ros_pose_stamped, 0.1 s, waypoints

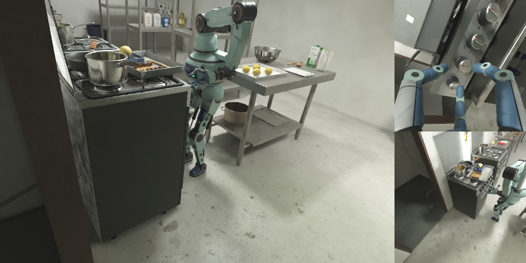R 245 222 870, 95 -23 -21, -20 6 -98, 54, tips 0 -35 146, 30 17 146, -30 18 147. Base. Camera 1076 1317 1314, -56 -67 -49, -80 60 10
pose: {position: {x: 0.2454, y: 0.2222, z: 0.8696}, orientation: {x: -0.478, y: 0.612, z: -0.494, w: 0.391}}
gripper: {position: 0.0537}
thumb: {thumb_x: 0.0000, thumb_y: -0.0346, thumb_z: 0.1463}
index: {index_x: 0.0303, index_y: 0.0173, index_z: 0.1464}
middle: {middle_x: -0.0303, middle_y: 0.0176, middle_z: 0.1466}
base: {forward: 0.0000, left: 0.0000, turn_left: 0.000}

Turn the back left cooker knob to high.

pose: {position: {x: 0.2482, y: 0.2216, z: 0.8592}, orientation: {x: -0.477, y: 0.617, z: -0.492, w: 0.387}}
gripper: {position: 0.0539}
thumb: {thumb_x: 0.0000, thumb_y: -0.0346, thumb_z: 0.1462}
index: {index_x: 0.0304, index_y: 0.0172, index_z: 0.1464}
middle: {middle_x: -0.0306, middle_y: 0.0178, middle_z: 0.1463}
base: {forward: 0.0000, left: -0.0003, turn_left: 0.000}
